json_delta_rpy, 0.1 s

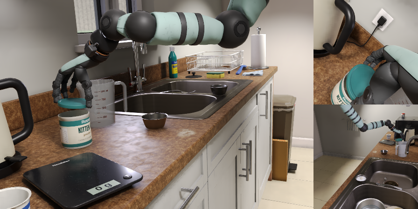R 525 375 265, 13 1 -99, 99 8 14, 84, tips 16 -2 124, 25 95 125, 5 99 125, -15 94 122, -37 90 109. Base. Camera -71 1044 429, 45 -87 -21, -89 -44 -6

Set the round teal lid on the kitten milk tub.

{"arm": {"position": {"x": 0.2, "y": 0.4, "z": -2.5}, "grip": 0.72}}
